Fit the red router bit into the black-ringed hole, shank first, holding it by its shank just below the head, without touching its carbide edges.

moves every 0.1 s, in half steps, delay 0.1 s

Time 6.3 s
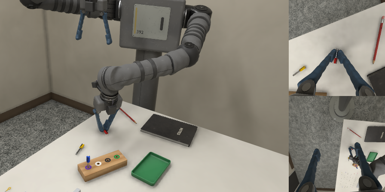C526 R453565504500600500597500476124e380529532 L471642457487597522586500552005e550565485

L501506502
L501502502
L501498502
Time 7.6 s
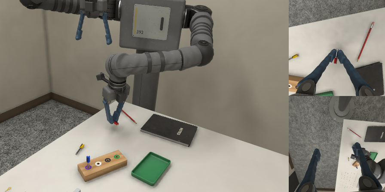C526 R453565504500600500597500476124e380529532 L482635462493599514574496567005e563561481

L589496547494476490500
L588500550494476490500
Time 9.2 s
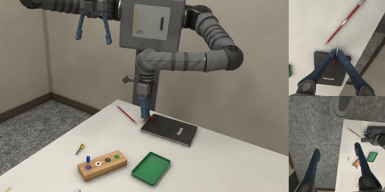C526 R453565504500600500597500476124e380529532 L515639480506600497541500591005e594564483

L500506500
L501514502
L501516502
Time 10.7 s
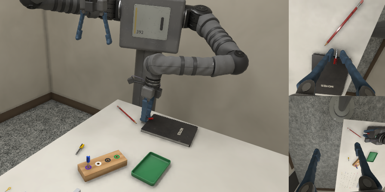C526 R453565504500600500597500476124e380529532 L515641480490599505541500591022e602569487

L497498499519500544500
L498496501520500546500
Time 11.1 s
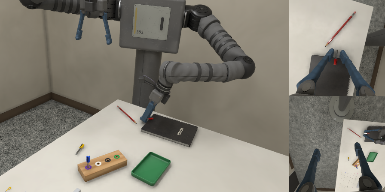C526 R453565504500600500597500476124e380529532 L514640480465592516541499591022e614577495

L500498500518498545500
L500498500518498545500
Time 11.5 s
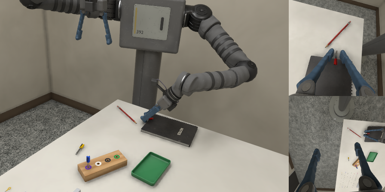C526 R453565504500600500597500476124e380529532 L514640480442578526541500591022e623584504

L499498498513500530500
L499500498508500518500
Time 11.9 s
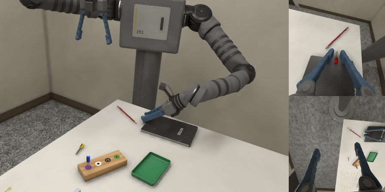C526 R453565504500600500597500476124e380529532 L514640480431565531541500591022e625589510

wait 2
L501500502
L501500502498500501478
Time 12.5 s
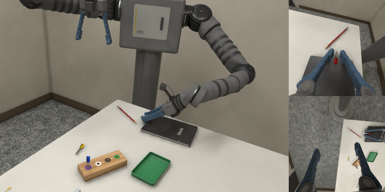C526 R453565504500600500597500476124e380529532 L514640480431565531541500591022e625589510

hold
hold
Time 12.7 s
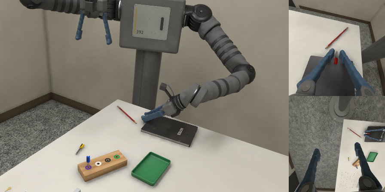C526 R453565504500600500597500476124e380529532 L514640480430565531541501591008e625589511

hold
hold
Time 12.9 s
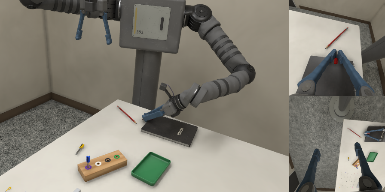C526 R453565504500600500597500476124e380529532 L514640480430565531541501591004e625589511

hold
L500496500
L500488500
L499478498492502498500
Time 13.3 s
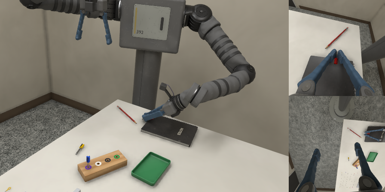C526 R453565504500600500597500476124e380529532 L514639480430565531541501591004e625589511

L497470495484506496500
L492462486472512491500
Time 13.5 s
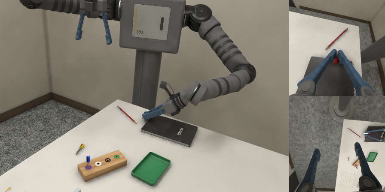C526 R453565504500600500597500476124e380529532 L514637480431567529542504591004e626588510

L487454475463518489500
L483454459460520487500
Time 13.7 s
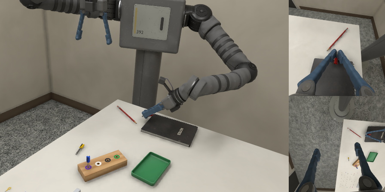C526 R453565504500600500597500476124e380529532 L513633478434571525546512588004e626585507

L479456445460522487500
L474460432461522486500
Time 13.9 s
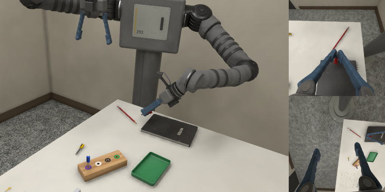C526 R453565504500600500597500476124e380529532 L512630475438575521551518584004e625583505

L467464422460524484500
L464470412461524481500
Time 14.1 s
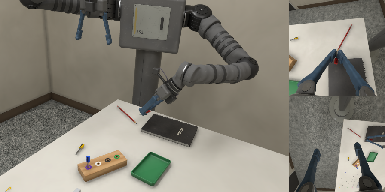C526 R453565504500600500597500476124e380529532 L509627469442580517557525578004e621579500

L462474404461524481500
L460480398463524480500
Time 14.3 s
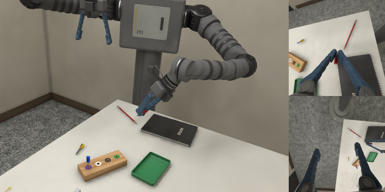C526 R453565504500600500597500476124e380529532 L506624462447584512564531570004e616575495

L460484393463526480500
L458488390464526479500
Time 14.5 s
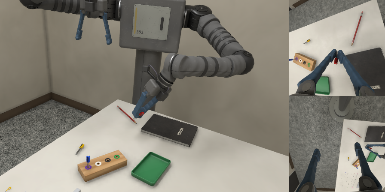C526 R453565504500600500597500476124e380529532 L503623453453588506571534562004e609570490

L457492388466526478500
L456498391467526475500
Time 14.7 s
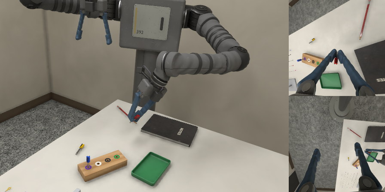C526 R453565504500600500597500476124e380529532 L498622441460592500579535550004e597563483

L457502393467528475500
L459506396469528474500
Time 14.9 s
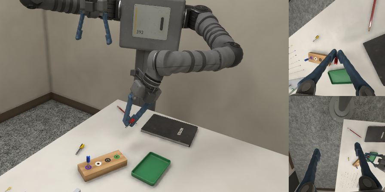C526 R453565504500600500597500476124e380529532 L495622435465593496584534542004e592561482

L461510400469528474500
L463516406470528473500
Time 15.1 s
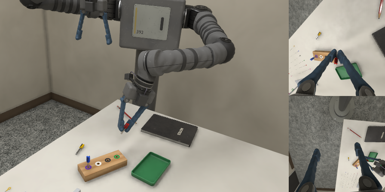C526 R453565504500600500597500476124e380529532 L492622426471595490590531532004e582557480

L465520414471530471500
L471526427473530470500
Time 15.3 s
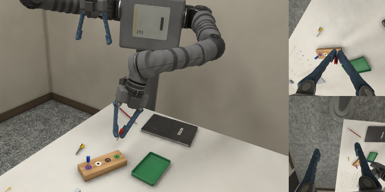C526 R453565504500600500597500476124e380529532 L488624418477596485594526522004e572554479

L473528439475528470500
L480530454476526472500
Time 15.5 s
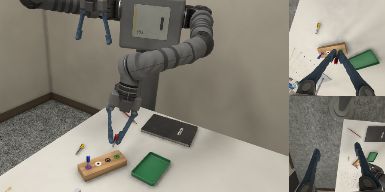C526 R453565504500600500597500476124e380529532 L486626412484597479598518511004e561552480

L485528467480522475500
L492526482485518479500
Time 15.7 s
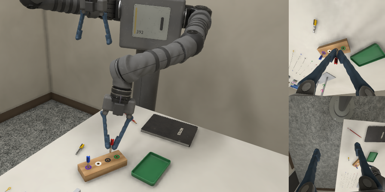C526 R453565504500600500597500476124e380529532 L484628408490596474599511503004e551553482

L494522490490514483500
L498518497493510488500
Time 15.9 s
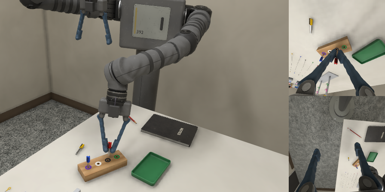C526 R453565504500600500597500476124e380529532 L483630406494595470600505497004e545553484

L497512499495508491500
hold
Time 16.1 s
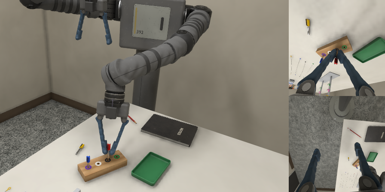C526 R453565504500600500597500476124e380529532 L483631406497595469600501494004e543554485

hold
hold
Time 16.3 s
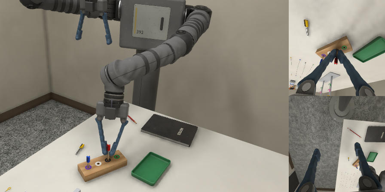C526 R453565504500600500597500476124e380529532 L483632406498595468600500493004e542554485

L498502501
L497504502
L497504502
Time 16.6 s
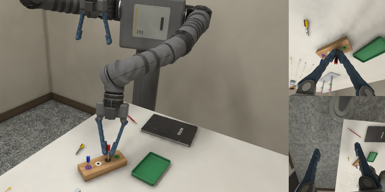C526 R453565504500600500597500476124e380529532 L483632406498595468600500493004e542554485

hold
L500502500
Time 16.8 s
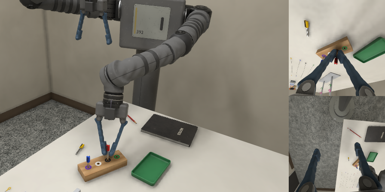C526 R453565504500600500597500476124e380529532 L483632406498595468600500493004e541555486

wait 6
L499502498
L499504498
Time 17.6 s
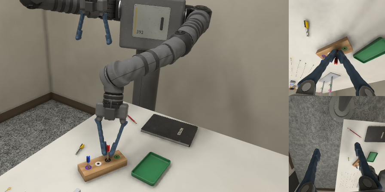C526 R453565504500600500597500476124e380529532 L483633406498595468600500493004e541555486

L500506500
L500506500
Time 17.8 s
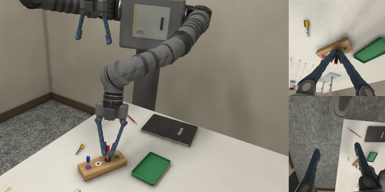C526 R453565504500600500597500476124e380529532 L483633406498595468600500493004e541555486

L500508500
L500510500
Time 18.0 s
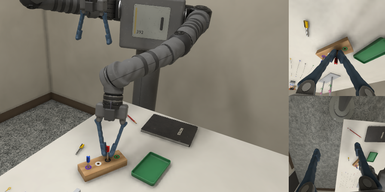C526 R453565504500600500597500476124e380529532 L483633406498595468600500493004e541555486

L500510500498500501500
L500510500
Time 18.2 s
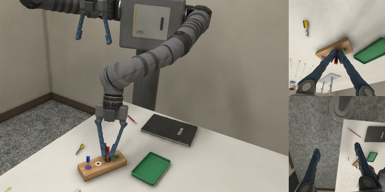C526 R453565504500600500597500476124e380529532 L482634406498595468600500493004e540556486

hold
hold
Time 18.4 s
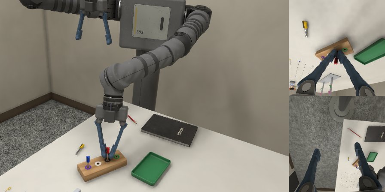C526 R453565504500600500597500476124e380529532 L482635406497594467600500493004e541556486

hold
L500502500503500501510
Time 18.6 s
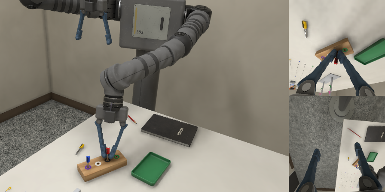C526 R453565504500600500597500476124e380529532 L483635406497594467600500493004e541556486

L500502500502500499507
L500502500500500500500
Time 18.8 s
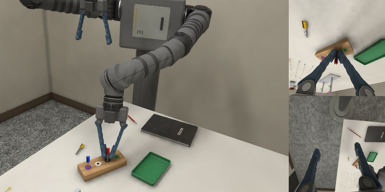C526 R453565504500600500597500476124e380529532 L483635406497595468600500493004e541556486

hold
hold
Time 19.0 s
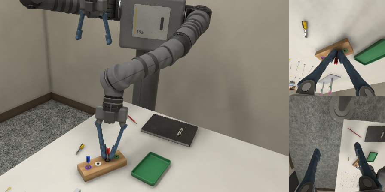C526 R453565504500600500597500476124e380529532 L482636406497595468600500493010e540557487

hold
L501498502500500500505
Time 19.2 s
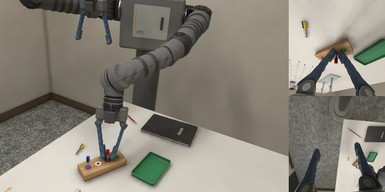C526 R453565504500600500597500476124e380529532 L483636406497594467600500493013e541557486

L502496511
L502492522500500500517
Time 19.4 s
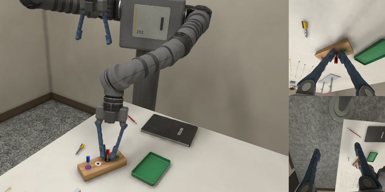C526 R453565504500600500597500476124e380529532 L483635406497594467600500493013e541557486

L502482531e551490479
L504468537
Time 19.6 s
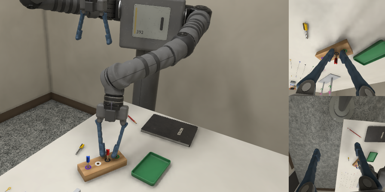C526 R453565504500600500597500476124e380529532 L483635408497594467600500493029e544556485

L503444540
L504422542
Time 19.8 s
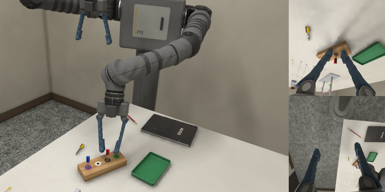C526 R453565504500600500597500476124e380529532 L483632411497594467600500493030e549555483

L502408538
L502402531
